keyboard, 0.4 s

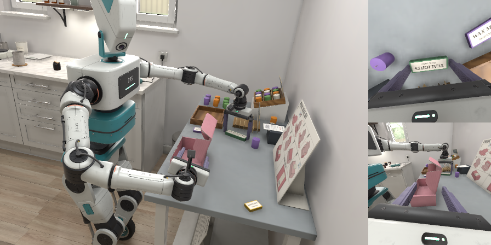R 80 547 882, 18 17 97, 95 23 -22, 84. L 341 673 1348, 8 99 12, -82 0 57, 128. Base. Camera 1554, 3 42 91, 100 -7 0

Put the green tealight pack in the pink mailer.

L> f4 x40
